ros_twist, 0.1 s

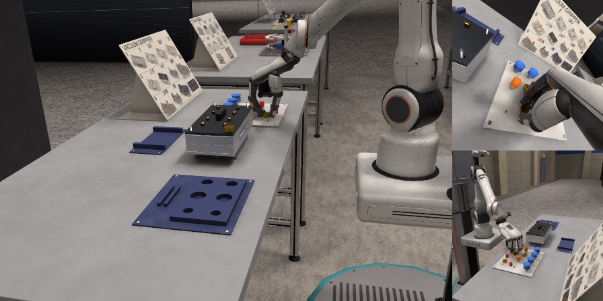R 484 -272 22, -1 0 -100, 96 -28 -1, 19, tips 21 44 177, 34 85 178, 9 84 178, -14 57 94, -30 55 84. Base. Camera 251 1203 468, 23 -90 -37, -97 -23 -4

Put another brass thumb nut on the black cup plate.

twist: {linear: {x: 0.000, y: -0.002, z: 0.020}, angular: {x: 0.00, y: 0.00, z: 0.00}}
gripper: {position: 0.003}
thumb: {thumb_x: 0.005, thumb_y: 0.036, thumb_z: -0.007}
index: {index_x: -0.001, index_y: -0.015, index_z: -0.006}
middle: {middle_x: 0.000, middle_y: -0.015, middle_z: -0.003}
ring: {ring_x: 0.000, ring_y: 0.000, ring_z: -0.011}
little: {little_x: 0.005, little_y: 0.005, little_z: -0.016}
cmd_vel: {linear: {x: 0.000, y: 0.000}, angular: {z: 0.00}}
